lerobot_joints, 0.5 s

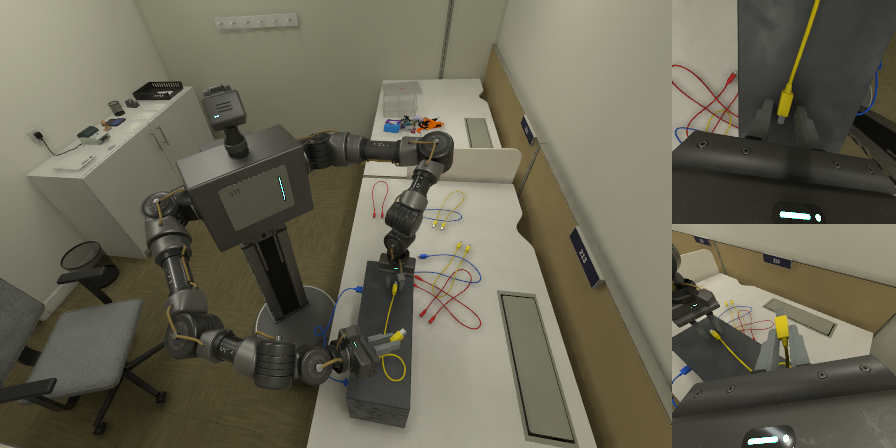R joints 73 10 -59 61 -50 15 -142, 678 92 384, 15 92 -35, 97 -7 24, 15. L joints 100 43 -117 117 -62 -5 -66, 475 275 214, 8 -9 -99, -73 -69 0, 31. Torso joints 810. Base. Camera 924 -139 1127, -63 31 -71, 52 85 -9
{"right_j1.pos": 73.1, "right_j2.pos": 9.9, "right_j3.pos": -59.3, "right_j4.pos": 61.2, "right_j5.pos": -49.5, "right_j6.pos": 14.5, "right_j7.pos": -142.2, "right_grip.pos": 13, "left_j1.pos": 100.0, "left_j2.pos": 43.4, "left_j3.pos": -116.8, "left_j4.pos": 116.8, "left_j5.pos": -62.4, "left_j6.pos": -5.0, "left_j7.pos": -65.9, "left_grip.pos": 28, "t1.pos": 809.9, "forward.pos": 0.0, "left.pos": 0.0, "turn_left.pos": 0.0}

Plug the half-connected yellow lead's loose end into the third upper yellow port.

{"right_j1.pos": 73.1, "right_j2.pos": 9.8, "right_j3.pos": -59.3, "right_j4.pos": 61.2, "right_j5.pos": -49.5, "right_j6.pos": 14.5, "right_j7.pos": -142.2, "right_grip.pos": 0, "left_j1.pos": 99.9, "left_j2.pos": 43.5, "left_j3.pos": -116.8, "left_j4.pos": 116.8, "left_j5.pos": -62.4, "left_j6.pos": -5.1, "left_j7.pos": -65.9, "left_grip.pos": 1, "t1.pos": 809.9, "forward.pos": 0.0, "left.pos": 0.0, "turn_left.pos": 0.0}
